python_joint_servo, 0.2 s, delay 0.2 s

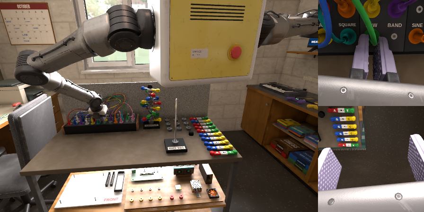R joints 124 84 -112 125 99 -98 40, 366 -420 471, 0 0 -100, 0 -100 0, 94. L joints 52 64 -96 98 39 -30 42, 477 384 95, 47 -14 -87, -33 -94 -3, 10. Torso joints 509. Camera -514 268 528, 91 -23 -36, -25 -97 -1
right.servo_j([2.166, 1.473, -1.957, 2.175, 1.734, -1.710, 0.702])
right.gripper.move(0.094)
left.servo_j([0.912, 1.124, -1.672, 1.703, 0.684, -0.518, 0.741])
left.gripper.move(0.010)
torso.move(0.509)

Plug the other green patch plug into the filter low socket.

left.servo_j([0.894, 1.106, -1.671, 1.671, 0.678, -0.498, 0.743])
left.gripper.move(0.000)
